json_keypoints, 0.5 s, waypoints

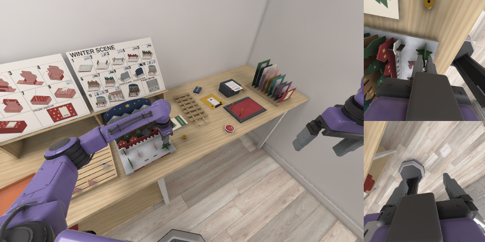R 400 -320 360, 0 0 -100, 0 -100 0, 94. L 542 165 88, -1 0 -100, -75 -66 1, 13. Base. Camera 128 12 701, 67 11 -74, 16 -99 0
{"right": {"points": [399.4, -320.2, 480.4, 400.0, -263.2, 360.5, 399.7, -377.2, 360.4]}, "left": {"points": [542.6, 165.7, 207.5, 529.6, 154.7, 87.6, 554.2, 176.1, 87.4]}, "base": [0.0, 0.0, 0.000]}

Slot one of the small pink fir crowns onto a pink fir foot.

{"right": {"points": [399.7, -320.2, 480.3, 400.2, -263.2, 360.3, 400.0, -377.2, 360.3]}, "left": {"points": [530.6, 180.1, 272.1, 517.5, 169.1, 152.2, 542.2, 190.5, 152.0]}, "base": [0.2, 0.1, 0.000]}
